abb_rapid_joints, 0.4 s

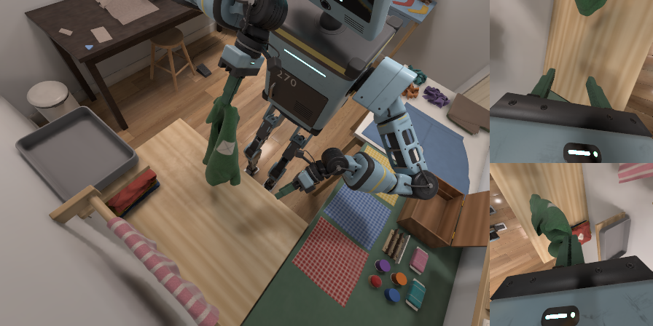R joints 131 19 -79 97 90 -100 -11, 471 -40 1284, 47 1 -88, 88 -1 47, 3. L joints 45 63 -45 139 35 -62 -28, 434 213 992, 67 -32 -67, -71 -2 -71, 60. Torso joints 487. Base. Camera 792 220 1709, -43 -21 -87, -65 75 14
T_ROB_R: MoveAbsJ [131.1,18.9,-79.3,97.4,89.5,-99.7,-11.4], vmax, fine, tool0;
T_ROB_R: g_MoveTo 3.0;
T_ROB_L: MoveAbsJ [44.6,63.0,-44.8,138.6,34.5,-62.3,-28.2], vmax, fine, tool0;
T_ROB_L: g_MoveTo 60.2;
Set_torso [486.7];
Set_base [0.0,0.0,0.0];

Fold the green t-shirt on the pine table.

T_ROB_R: g_MoveTo 5.0;
Set_base [0.0,-0.1,0.0];
